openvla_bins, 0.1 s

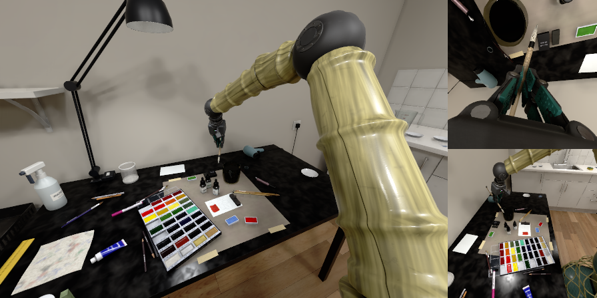R -21 -35 898, 10 65 76, -98 -6 19, 10. Base. Camera 561, 0 -91 -42

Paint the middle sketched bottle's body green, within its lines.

111 133 131 124 121 126 0 128 128 128
